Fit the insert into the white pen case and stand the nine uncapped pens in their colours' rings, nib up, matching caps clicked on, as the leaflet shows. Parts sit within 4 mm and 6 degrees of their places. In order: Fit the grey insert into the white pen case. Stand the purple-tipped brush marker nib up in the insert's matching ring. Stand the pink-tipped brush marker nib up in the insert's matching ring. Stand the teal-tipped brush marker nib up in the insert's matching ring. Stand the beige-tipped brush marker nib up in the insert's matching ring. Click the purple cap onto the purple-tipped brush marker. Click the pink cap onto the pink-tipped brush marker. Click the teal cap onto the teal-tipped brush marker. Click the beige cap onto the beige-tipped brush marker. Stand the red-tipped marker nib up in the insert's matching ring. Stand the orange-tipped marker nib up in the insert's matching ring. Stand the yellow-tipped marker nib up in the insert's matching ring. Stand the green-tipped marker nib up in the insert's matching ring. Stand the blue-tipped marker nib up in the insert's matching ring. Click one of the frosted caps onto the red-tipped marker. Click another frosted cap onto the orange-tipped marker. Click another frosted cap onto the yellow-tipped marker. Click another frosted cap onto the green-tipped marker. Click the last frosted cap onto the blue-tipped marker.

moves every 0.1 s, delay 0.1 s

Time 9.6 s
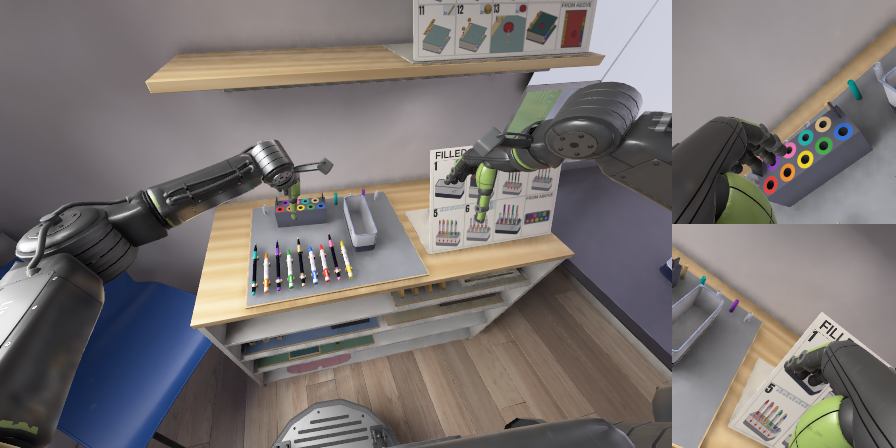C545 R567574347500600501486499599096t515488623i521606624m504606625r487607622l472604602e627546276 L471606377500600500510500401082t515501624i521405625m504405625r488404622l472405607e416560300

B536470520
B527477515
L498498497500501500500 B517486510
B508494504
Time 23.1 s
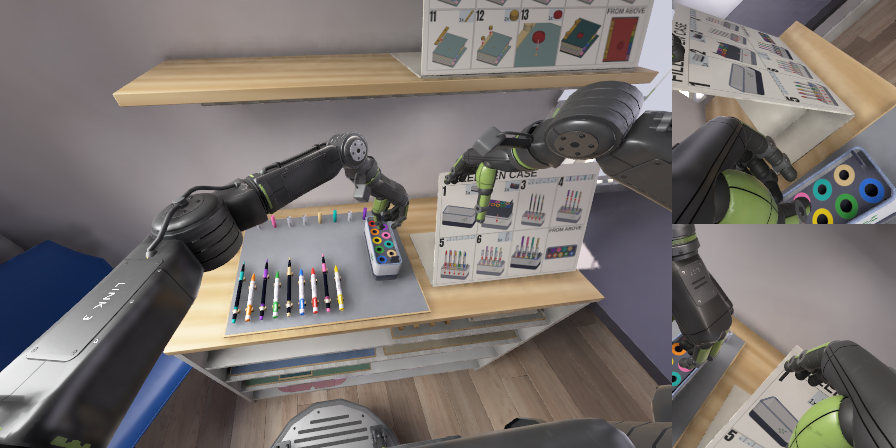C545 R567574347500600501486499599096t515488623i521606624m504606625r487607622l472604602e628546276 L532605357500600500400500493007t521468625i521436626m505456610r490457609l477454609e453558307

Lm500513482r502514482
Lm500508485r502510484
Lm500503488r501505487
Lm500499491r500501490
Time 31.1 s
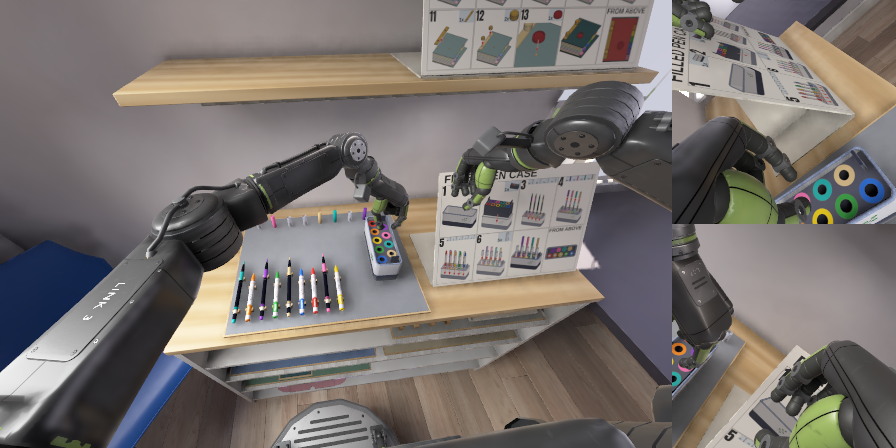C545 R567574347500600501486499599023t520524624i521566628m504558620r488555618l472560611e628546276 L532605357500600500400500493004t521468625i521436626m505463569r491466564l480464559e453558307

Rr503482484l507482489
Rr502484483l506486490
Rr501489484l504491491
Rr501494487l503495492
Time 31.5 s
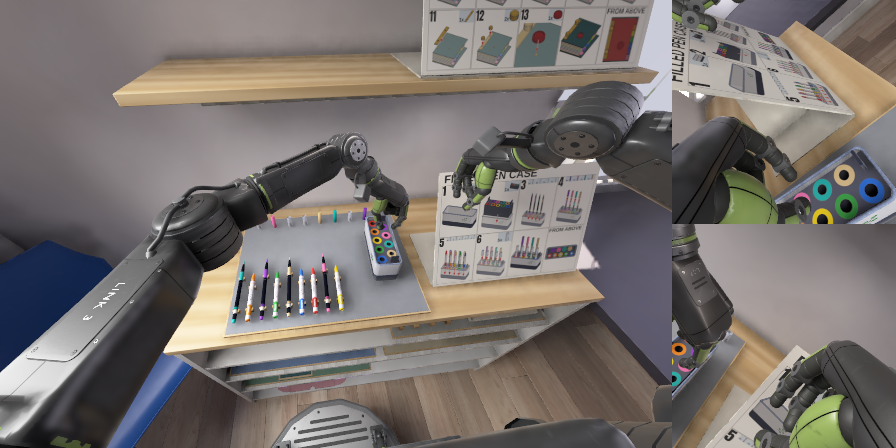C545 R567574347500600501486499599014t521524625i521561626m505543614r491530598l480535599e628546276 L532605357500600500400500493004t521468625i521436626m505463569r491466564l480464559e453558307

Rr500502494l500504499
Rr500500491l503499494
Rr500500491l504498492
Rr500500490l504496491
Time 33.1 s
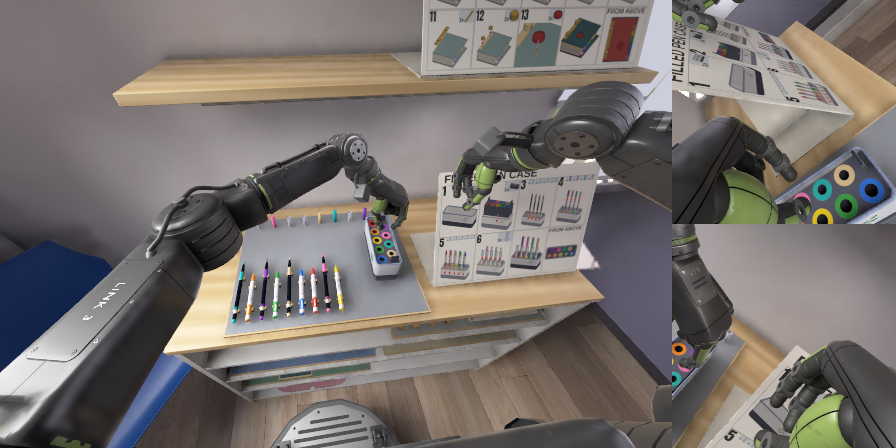C545 R567574347500600501486499599013t521524625i521561626m505543614r491534565l481532564e628546276 L532605357500600500400500493004t521468625i521436626m505463569r491466564l480464559e453558307

Rr500499504l500502497
hold
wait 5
Rr500502492
hold
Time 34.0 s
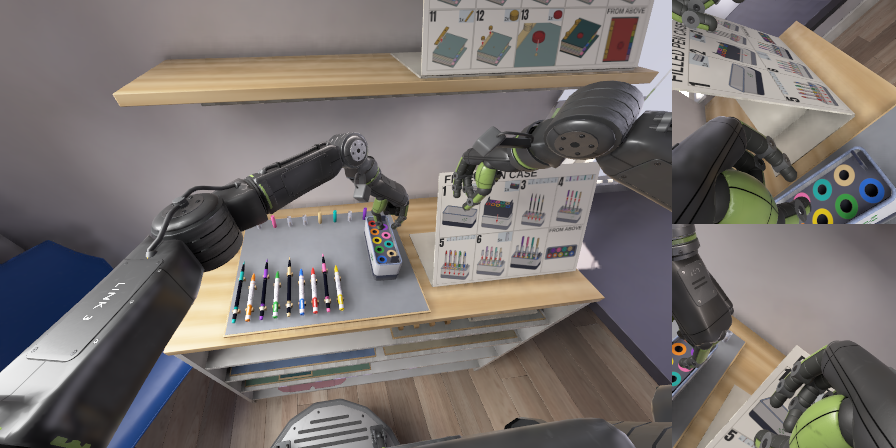C545 R567574347500600501486499599013t521524625i521561626m505543614r491531573l480535559e628546276 L532605357500600500400500493004t521468625i521436626m505463569r491466564l480464559e453558307

Rr500503493
hold
hold
hold
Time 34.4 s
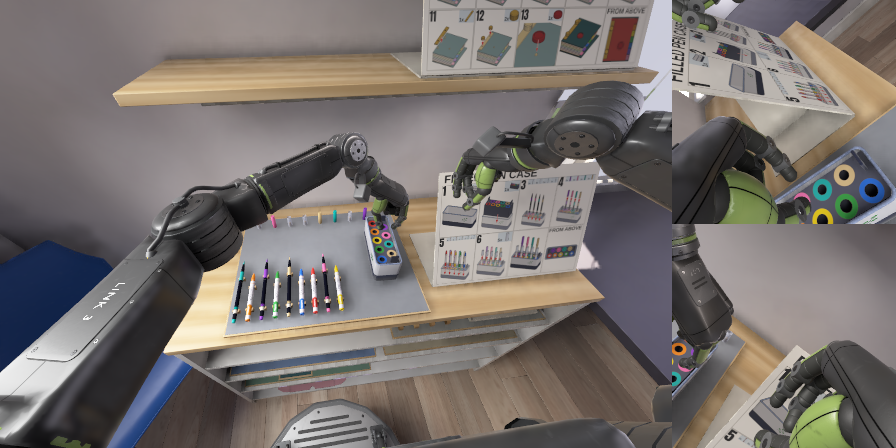C545 R567574347500600501486499599013t521524625i521561626m505543614r491534564l480535559e628546276 L532605357500600500400500493004t521468625i521436626m505463569r491466564l480464559e453558307

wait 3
B499504500
B495516499
B492530497
B490536497
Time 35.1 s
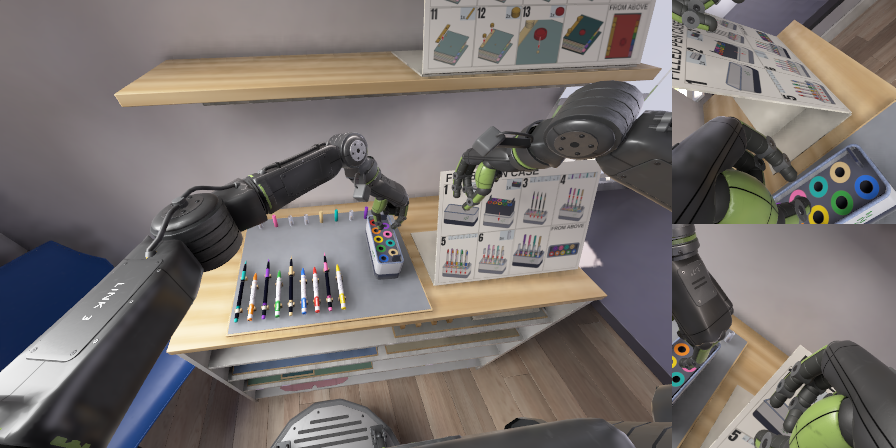C545 R566575346499600500486500599013t520524625i521561626m505543614r491534564l480535559e626546276 L531605357500600499400500493004t521468625i521436626m505463569r491466564l480464559e452558306

B491531498
L499499499500500500500 B495517499
hold
hold
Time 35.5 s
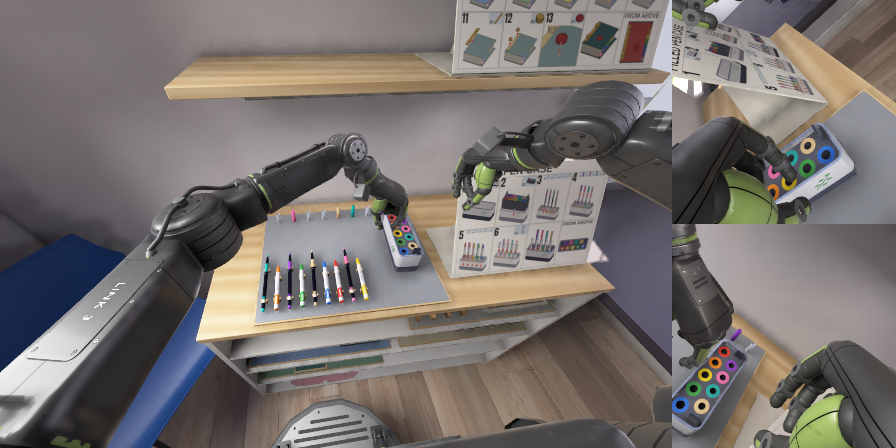C545 R568573347501600501486499599013t520524625i521561626m505543614r491534564l480535559e631546278 L533604358501600500400501493004t521468625i521436626m505463569r491466564l480464559e457558308

hold
hold
hold
hold
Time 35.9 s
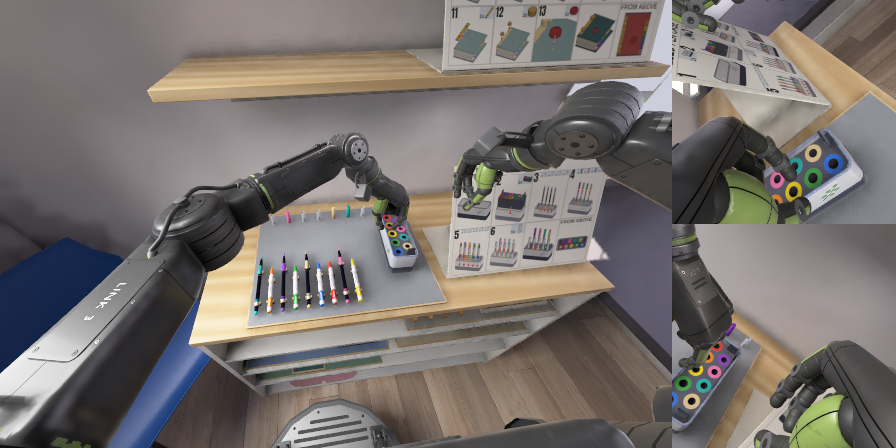C545 R566574347499600501486499599013t520524625i521561626m505543614r491534564l480535559e626546276 L532605357500600500400500493004t521468625i521436626m505463569r491466564l480464559e453558306

hold
hold
hold
L484504498497500500500e489500501
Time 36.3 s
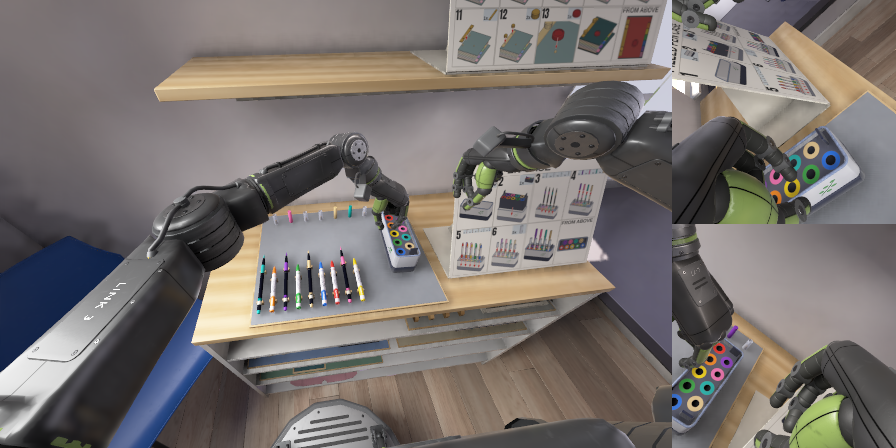C545 R567574347500600501486499599013t520524625i521561626m505543614r491534564l480535559e628546276 L532605357500600500400500493004t521468625i521436626m505463569r491466564l480464559e454558307

L466509497494499499500e473502501
L453513497492498499500
R497498499 L449515496490498499500
L448516496489499499500
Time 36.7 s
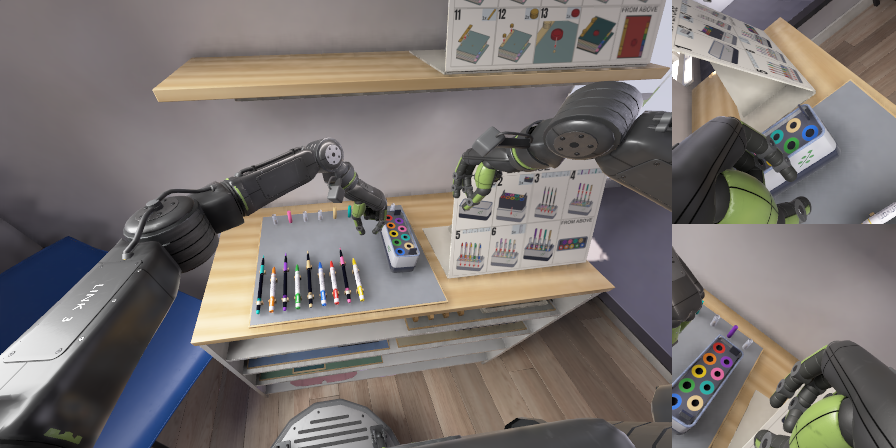C545 R567574347500600501486499599013t520524625i521561626m505543614r491534564l480535559e628546277 L518609356501600491400500491004t521468625i521436626m505463569r491466564l480464559e444559307

L449517496489499499500
L449516496489498499500
L448516496489498499500
L447516496490499499500
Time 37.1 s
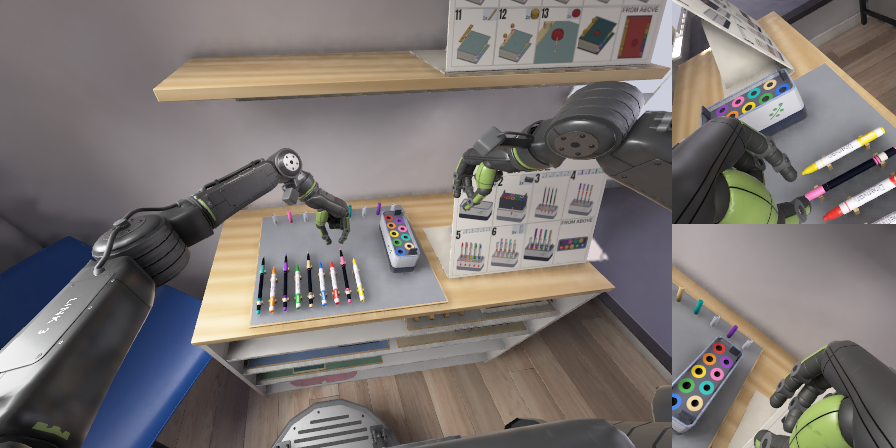C545 R567574347500600501486499599013t520524625i521561626m505543614r491534564l480535559e628546276 L496617354504597475401501489004t521468625i521436626m505463569r491466564l480464559e431566304

L447517496490499500500
L448517496490498500500
L451516495490498499500
L458513496491499499500
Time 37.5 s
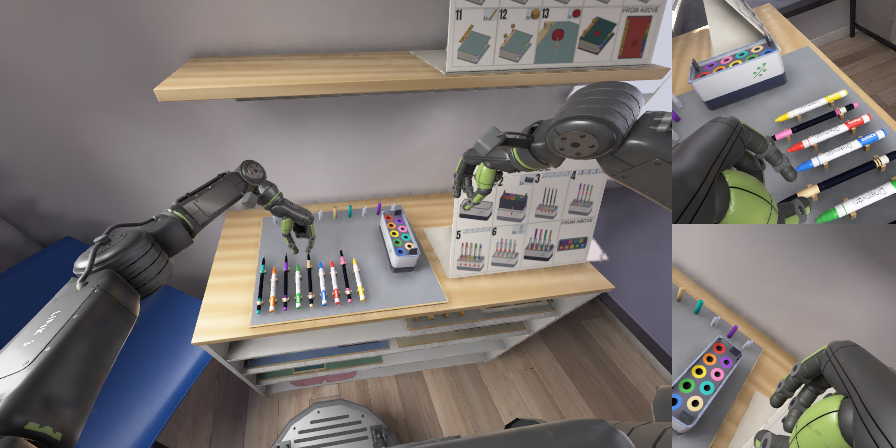C545 R567574347500600501486499599013t520524625i521561626m505543614r491534564l480535559e628546276 L474624351506592461401500486004t521468625i521436626m505463569r491466564l480464559e424571301

L469510497493500500500
L484505498
L495500498
hold
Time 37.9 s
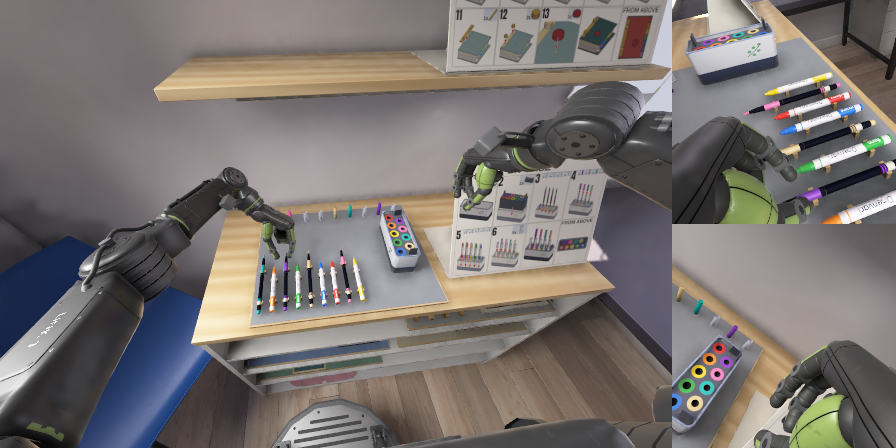C545 R567574347500600501486499599013t520524625i521561626m505543614r491534564l480535559e628546276 L464628350507588454401500486004t521468625i521436626m505463569r491466564l480464559e425572300

hold
L501505491e490502497
L503512484
L503516481
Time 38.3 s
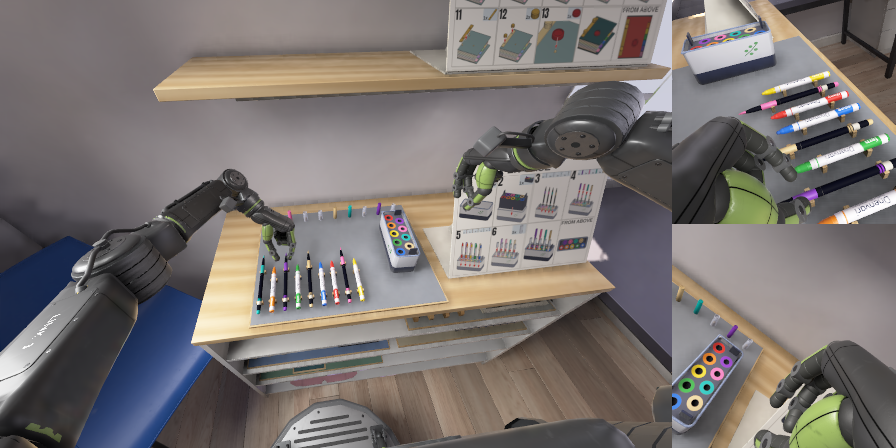C545 R567574347500600501486499599013t520524625i521561626m505543614r491534564l480535559e628546276 L464629348506588454401500486004t521468625i521436626m505463569r491466564l480464559e422572300

L503514483
L502512487
L501510492
L501506496
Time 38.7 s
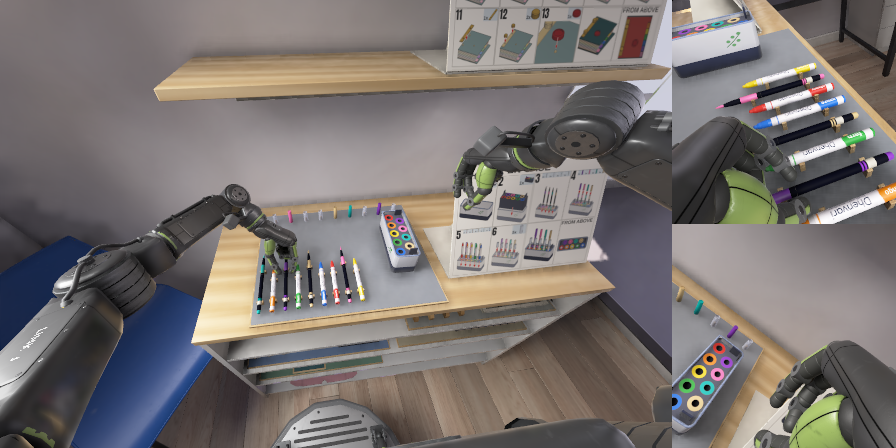C545 R567574347500600501486499599013t520524625i521561626m505543614r491534564l480535559e628546276 L465635342506588454401500486004t521468625i521436626m505463569r491466564l480464559e416577296

hold
L499499499
hold
Lt500494500i500503500
Lt500489498i501506498
Lt501488497i501506498
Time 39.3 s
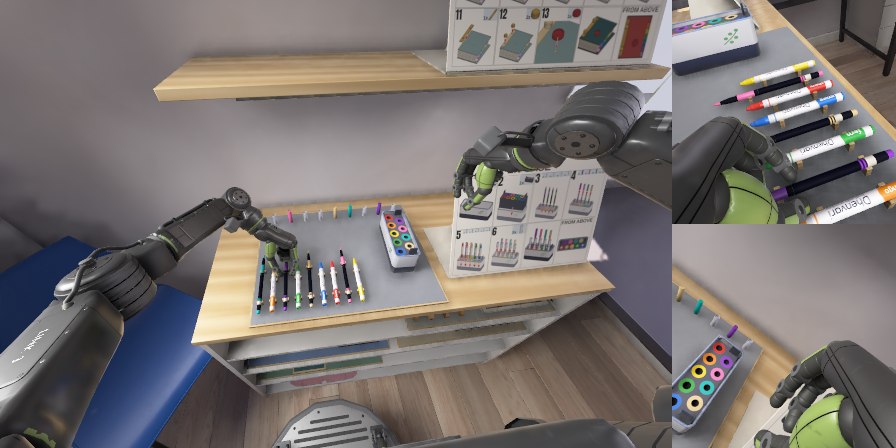C545 R567574347500600501486499599013t520524625i521561626m505543614r491534564l480535559e628546276 L466637342506588454401500486002t521467625i521437626m505463569r491466564l480464559e416578295

Lt501487496i500506498
Lt501486495i499506498
Lt502487495
hold
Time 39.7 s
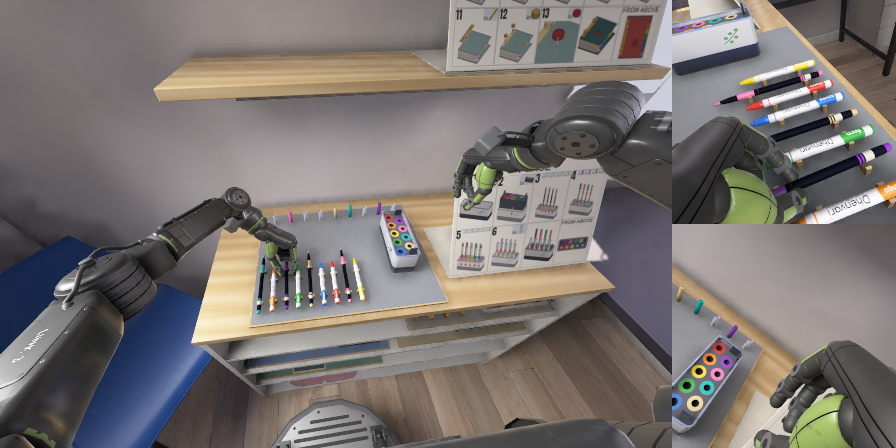C545 R567574347500600501486499599013t520524625i521561626m505543614r491534564l480535559e628546276 L465637342506588454401500486000t522460624i522440625m505463569r491466564l480464559e416578295

Li500507497
Lt501490496i500508497
hold
hold
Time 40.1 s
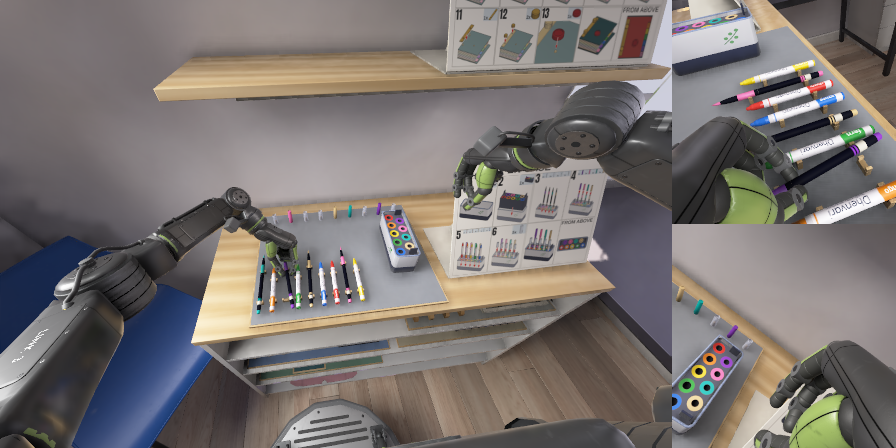C545 R567574347500600501486499599013t520524625i521561626m505543614r491534564l480535559e628546276 L466637342506588454401500486000t524459623i522439625m505463569r491466564l480464559e416578295

L499487499
L500475499502501499500
L510472503508503498500
L522476507513505496500e499489504
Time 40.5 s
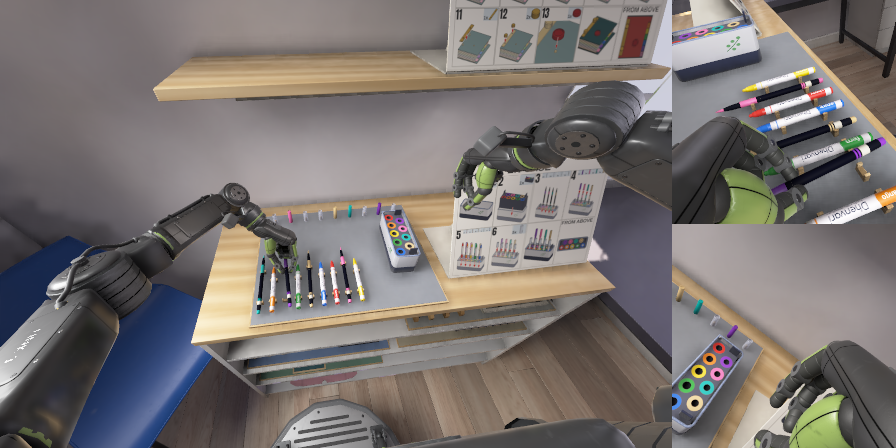C545 R567574347500600501486499599013t520524625i521561626m505543614r491534564l480535559e628546276 L466632342507589455401500486000t524458623i522439625m505463569r491466564l480464559e414576295

L529479510516507495500
L531481510517507495500
L531482510517507495500
L530481510517507495500
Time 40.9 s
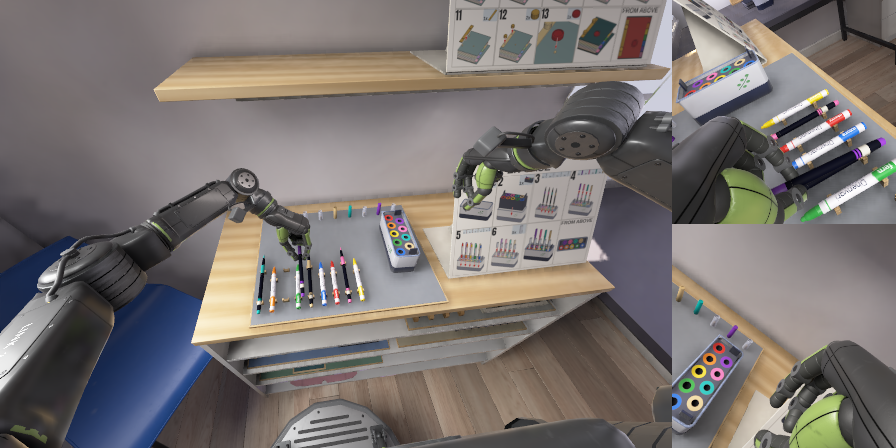C545 R567574347500600501486499599013t520524625i521561626m505543614r491534564l480535559e628546276 L477623347509596474400508496000t524458623i522439625m505463569r491466564l480464559e414573296

L530481510517507495500
L530482509517507495500
L530482509517507494500e510496505
L529483510517506494500e510496505
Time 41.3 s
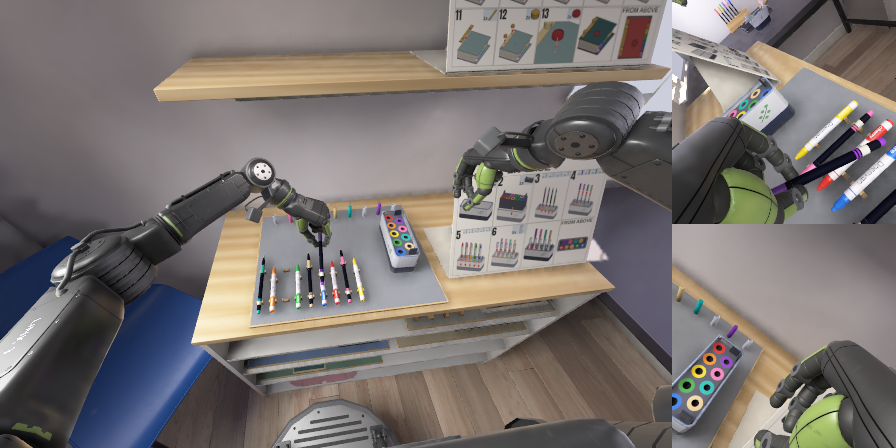C545 R567574347500600501486499599013t520524625i521561626m505543614r491534564l480535559e628546276 L491616353514599498401514510000t524458623i522439625m505463569r491466564l480464559e418572299

L530483509517506495500
L529483509517507495500
L529482510517507495500
L529483511517507495500
